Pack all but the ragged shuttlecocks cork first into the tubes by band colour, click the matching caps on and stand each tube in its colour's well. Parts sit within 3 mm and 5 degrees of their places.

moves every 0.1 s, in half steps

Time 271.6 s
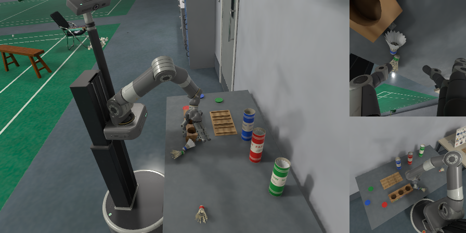C537 R502756535484591462573486433079t500448676i530619662m500550678r470622659e476621505

R437552514527528497500i500505496
R453552510523524498500i500505496
R474550505520520497500i500505496
R490540501514516497500i500503497
R496522499508508499500
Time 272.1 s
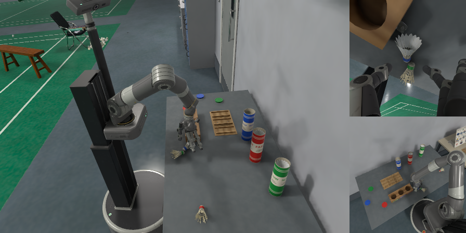C537 R493769537480596482559497419079t500448676i530623658m500550678r470622659e476626494

hold
hold
R499500498
hold
hold
R500528500t500508500m500492500r500503497
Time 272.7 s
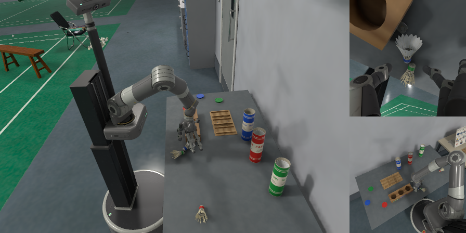C537 R493770537480597483559498419079t500448676i530624657m500550678r470622659e476627493

R500552500t500512500m500488500
R502554499t500512500m500488500
R501542497t500512500m500488500r500503497
R500522500t500512500m500488500
Rt500512500m500488500e503506497
